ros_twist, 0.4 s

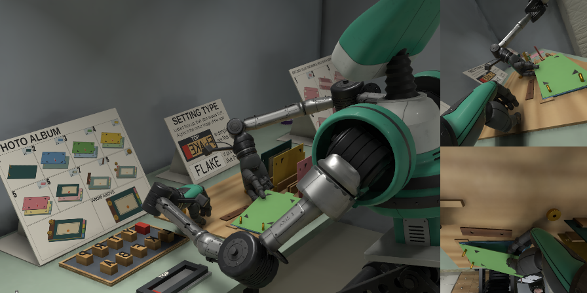R 461 -90 822, -81 54 -24, 7 -33 -94, 0, tips 15 37 125, 25 52 126, 5 52 125, -10 43 56, -22 42 51. L 540 70 805, -4 -51 -86, -25 84 -49, 12, tips 15 -34 124, 21 -61 126, 4 -61 125, -12 -61 122, -28 -64 109. Base. Camera -424 1378 1522, 55 -78 -31, -82 -57 0

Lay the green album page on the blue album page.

right_twist: {linear: {x: 0.006, y: -0.003, z: -0.002}, angular: {x: -0.36, y: -0.48, z: 0.15}}
right_gripper: {position: 0.018}
right_thumb: {thumb_x: 0.000, thumb_y: -0.017, thumb_z: -0.002}
right_index: {index_x: 0.000, index_y: 0.024, index_z: 0.000}
right_middle: {middle_x: 0.002, middle_y: 0.027, middle_z: -0.001}
right_ring: {ring_x: 0.001, ring_y: -0.005, ring_z: 0.011}
right_little: {little_x: 0.000, little_y: -0.003, little_z: 0.011}
left_twist: {linear: {x: 0.000, y: 0.000, z: 0.000}, angular: {x: 0.00, y: 0.00, z: 0.00}}
left_gripper: {position: 0.034}
left_thumb: {thumb_x: 0.000, thumb_y: 0.000, thumb_z: 0.000}
left_index: {index_x: 0.000, index_y: 0.000, index_z: 0.000}
left_middle: {middle_x: 0.000, middle_y: 0.000, middle_z: 0.000}
left_ring: {ring_x: 0.000, ring_y: 0.000, ring_z: 0.000}
left_little: {little_x: 0.000, little_y: 0.000, little_z: 0.000}
cmd_vel: {linear: {x: 0.000, y: 0.000}, angular: {z: 0.000}}
